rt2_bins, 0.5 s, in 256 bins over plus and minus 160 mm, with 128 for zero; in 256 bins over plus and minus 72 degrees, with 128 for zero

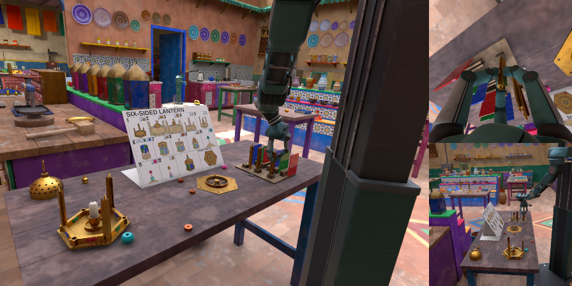R 28 -478 101, 0 0 -100, 99 -16 0, 5, tips 0 -10 151, 10 6 152, -9 5 151. Base. Camera 149 593 466, 13 -95 -29, -99 -15 6

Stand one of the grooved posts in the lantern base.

0 128 128 138 128 128 128 221 128 128 128 128 127 127 128 128 128 128 128 128
